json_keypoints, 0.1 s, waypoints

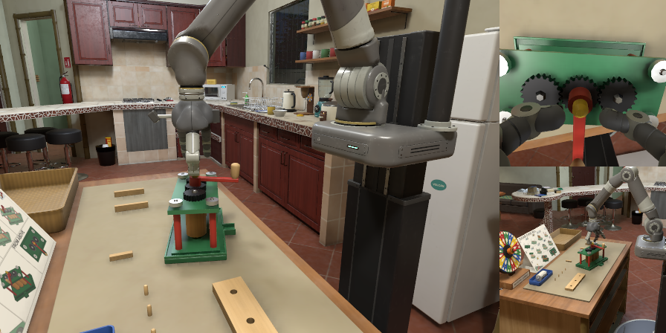R 512 -98 192, -1 -2 -100, -36 -93 3, 34, tips 0 -30 158, 30 123 158, 0 27 160, -30 124 157. Base. Camera 754 646 412, -46 -85 -26, -88 47 0
{"arm": {"points": [512.7, -94.6, 311.7, 521.4, -72.3, 191.1, 501.9, -122.7, 192.5], "thumb": [0.0, -30.2, 157.8], "index": [30.3, 123.5, 158.0], "middle": [0.0, 27.2, 160.3], "ring": [-30.3, 124.2, 157.3]}, "base": [0.0, 0.0, 0.000]}

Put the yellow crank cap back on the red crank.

{"arm": {"points": [512.5, -94.2, 326.3, 521.6, -71.8, 205.6, 501.9, -123.1, 207.1], "thumb": [0.0, -30.7, 158.1], "index": [30.3, 124.1, 157.4], "middle": [0.0, 28.8, 160.3], "ring": [-30.3, 124.8, 157.4]}, "base": [-0.1, 0.0, 0.000]}
